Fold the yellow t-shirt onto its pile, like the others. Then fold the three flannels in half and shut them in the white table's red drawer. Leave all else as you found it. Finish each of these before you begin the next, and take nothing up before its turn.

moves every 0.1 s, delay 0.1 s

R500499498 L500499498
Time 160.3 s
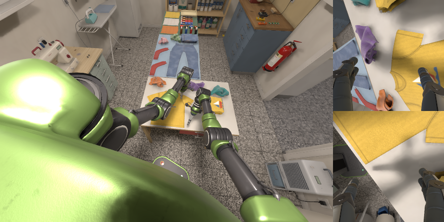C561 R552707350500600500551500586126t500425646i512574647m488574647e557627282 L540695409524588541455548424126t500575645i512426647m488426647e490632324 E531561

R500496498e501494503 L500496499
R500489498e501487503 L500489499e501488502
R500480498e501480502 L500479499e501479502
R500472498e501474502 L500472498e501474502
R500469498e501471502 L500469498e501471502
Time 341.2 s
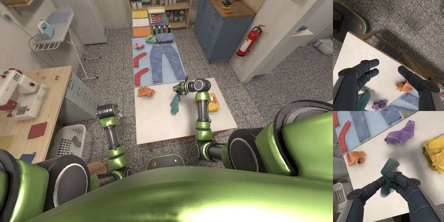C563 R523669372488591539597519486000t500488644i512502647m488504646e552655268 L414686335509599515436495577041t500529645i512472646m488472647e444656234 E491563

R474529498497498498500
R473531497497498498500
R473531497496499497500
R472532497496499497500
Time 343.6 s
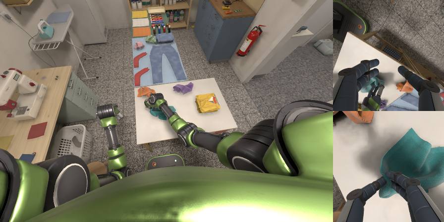C564 R467722368506598517600495493000t500489644i512502647m488504646e530647287 L414686335509599515436495576041t500529645i512472646m488472647e444656234 E491563

R480512497498499498500
R481511497498499498500
R484509497499499498500
R489506498499499499500
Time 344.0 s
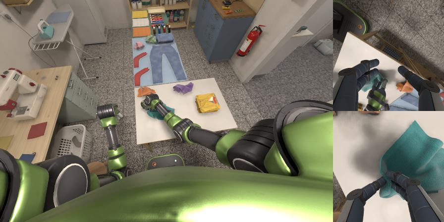C564 R460726367509598515600492495000t500489644i512502647m488504646e524643291 L414686335509599515436495576041t500529645i512472646m488472647e444656234 E491563

hold
hold
R500499499
hold
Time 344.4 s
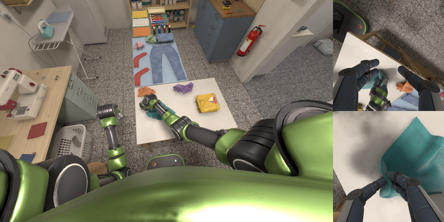C564 R458728366509598515600491495000t500489644i512502647m488504646e521641293 L414686335509599515436495577041t500529645i512472646m488472647e444656234 E491563

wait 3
R502499500
L502499500
hold
hold
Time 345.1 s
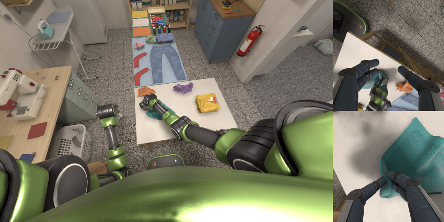C564 R458728367509598515600491495000t500489644i512502647m488504646e521641294 L415686335509599515436495577041t500529645i512472646m488472647e444656234 E491563

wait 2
R501500499t500520490i500483490m500484491
Rt500506497i500499497m500499497
R500500499t500489501i500519500m500517500
R500500499t500482502i500523500m500521500
R499500499t500480502i500525499m500523500
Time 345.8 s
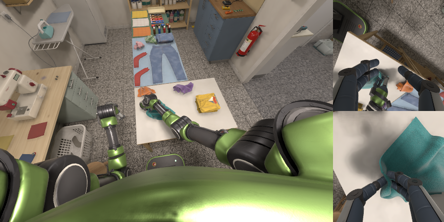C564 R458728367509598515600491495002t500488643i512507646m488509646e521641294 L415686335509599515436495577041t500529645i512472646m488472647e444656234 E491563

R499500499t500488501i500515500m500514500
R498499499t500496500i500507500m500506500
R498498499
R497497498i500499500m500499500
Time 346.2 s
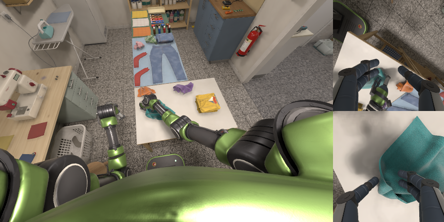C564 R458728367509598515600491496042t500470645i512529646m488529646e520640294 L415686335509599515436495577041t500529645i512472646m488472647e444656234 E491563

R496495498
R496492498
R496490499
R498486498
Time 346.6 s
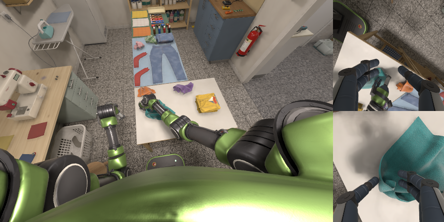C564 R456727366509598515600491495041t500470645i512528646m488528646e520640294 L415686335509599515436495577041t500529645i512472646m488472647e444656234 E491563

R500482498
R502475499
R504469499
R507464500
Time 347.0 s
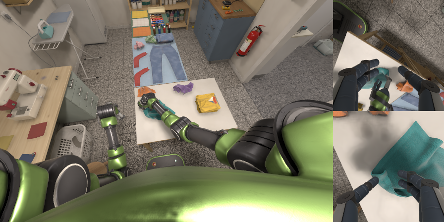C564 R456722366509599515600491496041t500470645i512528646m488528646e521641292 L415686335509599515436495577041t500529645i512472646m488472647e444656234 E491563

R509463500
R514465502500502501500
R519469504499503502500
R529472508498505503500
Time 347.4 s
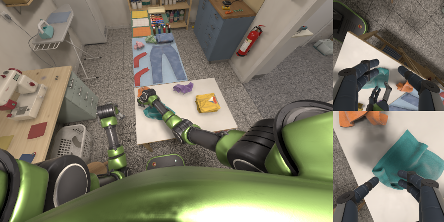C564 R458711367509599515600492495041t500470645i512528646m488528646e524644290 L415686335509599515436495577041t500529645i512472646m488472647e444656234 E491563

R538474511498506504500
R548477514498507505500
R555478516498507505500
R559481516498507505500
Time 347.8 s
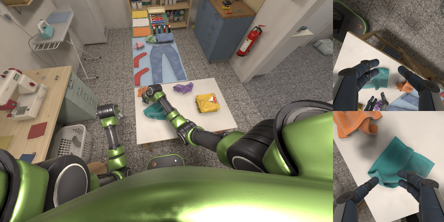C564 R468702370505599512599496489041t500470645i512528646m488528646e530646288 L415686335509599515436495577041t500529645i512472646m488472647e444656234 E491563

R560484515497507505500
R558487513497508504500
R555490511498510503500
R552492508498512502500
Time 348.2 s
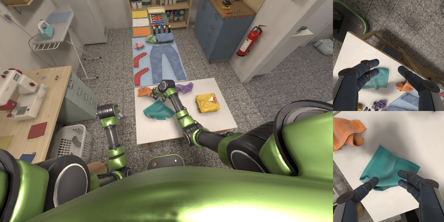C564 R487697375500600509598501481041t500470645i512528646m488528646e538648287 L415686335509599515436495577041t500529645i512472646m488472647e444656234 E491563

R549494506497513501500
R547494506497514500500
R546495505497514500500
R544496505497514500500
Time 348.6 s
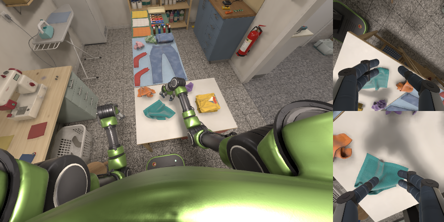C564 R502695378499600506595503468041t500470645i512528646m488528646e543650286 L415686335509599515436495577041t500529645i512472646m488472647e444656234 E491563

R543497505498514500500
R540497505498513500500
R538497505498512500500
R536498504498511500500
